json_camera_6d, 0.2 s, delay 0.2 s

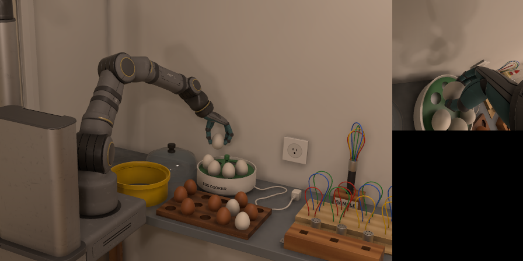R 73 35 2070, -3 94 33, 99 -2 15, 36, tips 13 15 104, 17 64 105, 3 62 105. Base. Camera 1701, 3 -94 -33
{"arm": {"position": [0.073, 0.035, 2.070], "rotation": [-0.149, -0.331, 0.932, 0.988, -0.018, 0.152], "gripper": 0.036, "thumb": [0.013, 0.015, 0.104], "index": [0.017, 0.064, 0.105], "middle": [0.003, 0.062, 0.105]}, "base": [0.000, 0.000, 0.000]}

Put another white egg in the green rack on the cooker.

{"arm": {"position": [0.074, 0.046, 2.077], "rotation": [-0.150, -0.335, 0.930, 0.988, -0.021, 0.152], "gripper": 0.021, "thumb": [0.014, 0.025, 0.103], "index": [0.017, 0.057, 0.104], "middle": [0.003, 0.060, 0.104]}, "base": [0.000, 0.000, 0.000]}
